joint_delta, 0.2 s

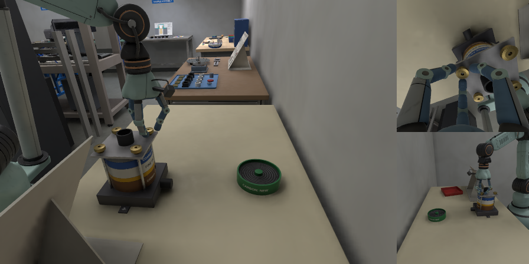R joints -16 -6 111 -3 65 171, 342 95 168, -1 0 -100, -89 -45 1, 31, tips 0 -24 147, 21 12 146, -20 11 147. Torso joints 168. Base. Camera 500 -430 431, -4 88 -47, 100 2 -5

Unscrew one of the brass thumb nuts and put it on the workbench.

R501501506500492500490t500505500i497498500m504497500 B500500500
